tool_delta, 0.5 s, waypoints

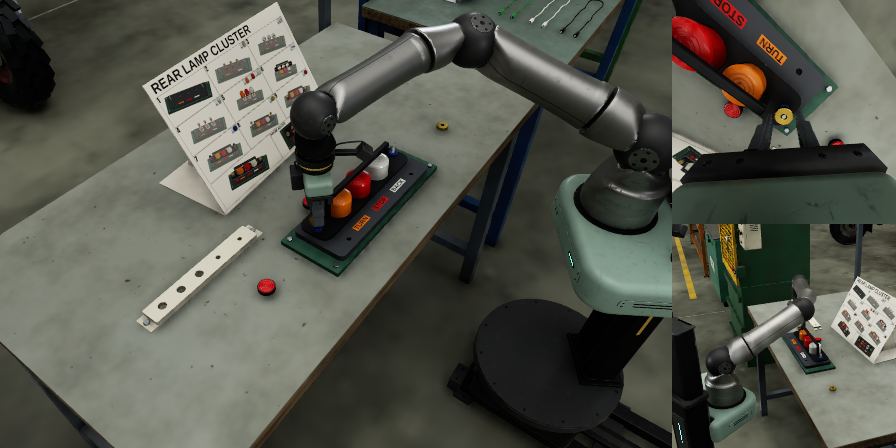R -33 730 724, 0 100 0, 16 0 -99, 33. Base. Camera 810, 0 73 69, 100 -1 0

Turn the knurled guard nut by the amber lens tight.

R500499517500500460500 B500500500
